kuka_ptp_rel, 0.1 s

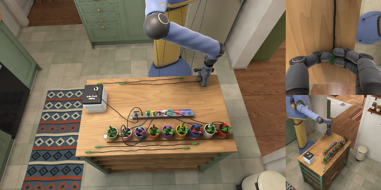R joints 88 28 -123 107 -58 -12 10, 641 -120 886, 0 0 -100, -92 40 0, 6, tips 0 -17 159, 15 9 160, -15 13 160. Torso joints 913. Base. Camera 1235 -768 2071, -48 15 -87, 37 93 -4

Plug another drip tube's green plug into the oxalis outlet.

PTP_REL {A1 -0.11, A2 -0.02, A3 -0.02, A4 -0.11, A5 0.06, A6 -0.05, A7 -0.08}
GRIP(0.0)
